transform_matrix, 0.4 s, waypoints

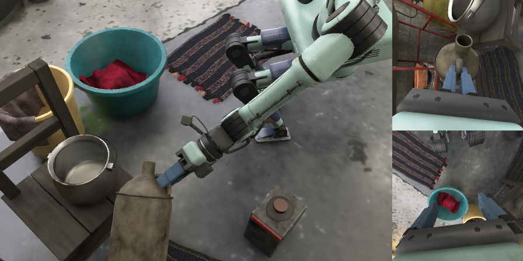R 372 -35 714, 0 0 -100, 0 100 0, 94. L 441 581 506, 78 33 -53, -41 -36 -84, 14. Camera 391 966 1218, -4 -60 -80, -100 5 1
right matrix: -1.000 0.000 0.000 0.372 0.000 1.000 0.000 -0.035 0.000 0.000 -1.000 0.714; gripper: 0.094
left matrix: 0.468 -0.414 0.781 0.441 -0.872 -0.360 0.332 0.581 0.143 -0.836 -0.530 0.506; gripper: 0.014

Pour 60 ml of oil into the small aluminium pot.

right matrix: -1.000 0.000 0.000 0.371 0.000 1.000 0.000 -0.036 0.000 0.000 -1.000 0.714
left matrix: 0.489 -0.264 0.831 0.540 -0.872 -0.154 0.464 0.587 0.006 -0.952 -0.306 0.568; gripper: 0.000
